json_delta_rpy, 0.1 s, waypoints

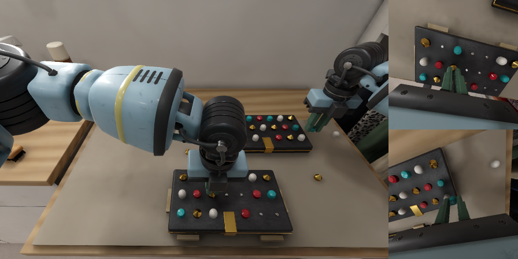R 566 -365 94, 0 0 -100, -7 -100 0, 18. L 375 -44 79, -1 0 -100, 0 -100 0, 7. Base. Head 0 46. Camera 183 0 479, 70 0 -72, 0 -100 0

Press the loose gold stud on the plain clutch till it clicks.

{"right": {"position": {"x": -18.8, "y": 32.4, "z": 0.5}, "rotation": {"roll": 0.3, "pitch": 0.2, "yaw": 4.7}, "grip": 0.00}, "left": {"position": {"x": 0.0, "y": 0.1, "z": -6.0}, "rotation": {"roll": 0.1, "pitch": 0.2, "yaw": -0.8}, "grip": 0.00}, "base": {"forward": 0.5, "left": -0.8, "turn_left": 0.0}, "head": {"pan": 0.4, "tilt": -0.1}}
